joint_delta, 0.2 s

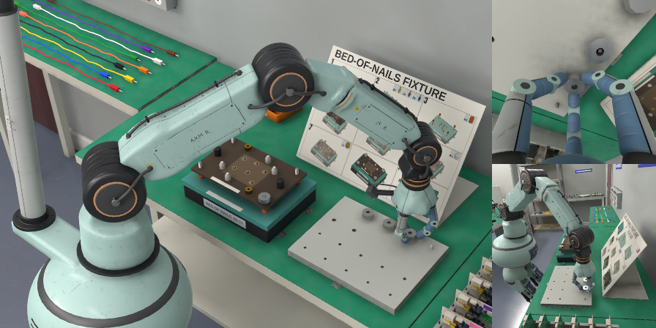R joints 38 52 75 6 47 -43, 463 -381 835, 0 -1 -100, 100 2 0, 24, tips 0 -19 147, 17 10 148, -18 10 147. Torso joints 281. Base. Camera -673 -949 2081, 56 52 -64, 65 -76 -5

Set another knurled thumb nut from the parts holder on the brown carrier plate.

R500499501500500494484t500506497i492495495m508496496 B500500500
